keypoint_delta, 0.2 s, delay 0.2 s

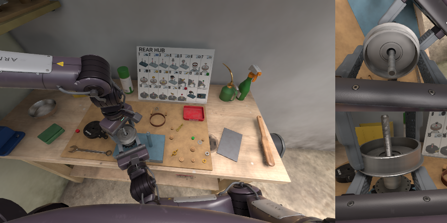R -170 503 274, -43 0 90, 90 0 43, 55. L -171 470 275, 0 100 0, -48 0 -88, 79. Base. Camera 627, 0 78 63, 100 0 0

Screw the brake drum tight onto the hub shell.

R502500501482500491508500507 L500500499502499506499500495 B500500500
